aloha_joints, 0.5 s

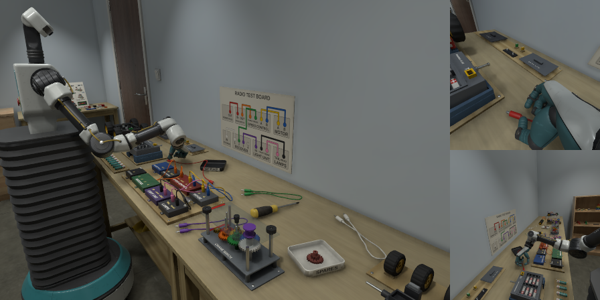R joints 24 30 81 71 -84 -19, 497 -289 22, -25 45 -86, 88 48 -1, 8, tips 18 30 106, 18 64 108, 6 43 74, -10 40 66, -22 39 60. Torso joints 341. Base. Camera -110 -1652 533, 54 78 -31, 82 -57 -3
[0.419, 0.532, 1.417, 1.243, -1.467, -0.337, 0.09, 0.018, 0.030, 0.106, 0.018, 0.064, 0.108, 0.006, 0.043, 0.074, -0.010, 0.040, 0.066, -0.022, 0.039, 0.060, 0.341, 0.000, 0.000, 0.000]

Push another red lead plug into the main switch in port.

[0.382, 0.496, 1.419, 1.214, -1.434, -0.359, 0.08, 0.018, 0.030, 0.107, 0.018, 0.064, 0.108, 0.006, 0.044, 0.074, -0.010, 0.041, 0.066, -0.021, 0.039, 0.060, 0.341, 0.000, 0.000, 0.000]
